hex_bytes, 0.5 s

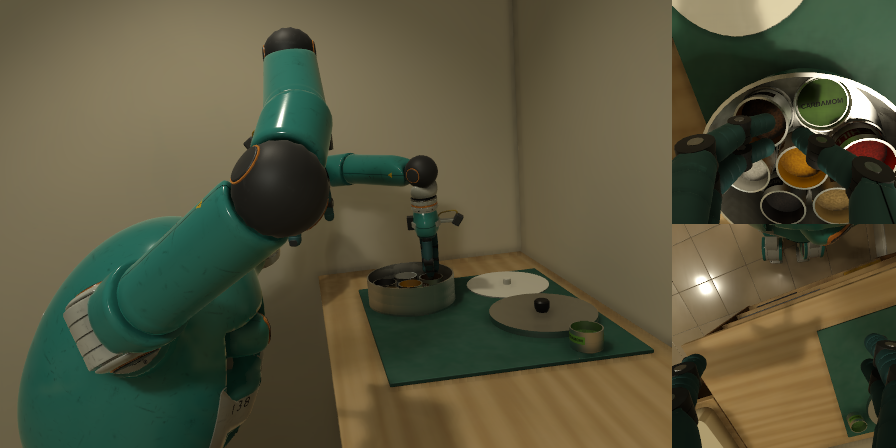R -56 164 797, 0 100 0, 22 0 97, 126, tips 0 -75 146, 12 74 147, -12 74 147. L 179 398 1259, 4 99 12, -19 13 -97, 13, tips 0 15 145, 12 -15 146, -12 -15 146. Base. Camera 476, -2 21 98, 99 10 0

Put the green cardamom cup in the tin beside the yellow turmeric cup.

800800800800800800000800800800800800800800800800B70B9A6A078387298AE01800800800800800800800800800800800800
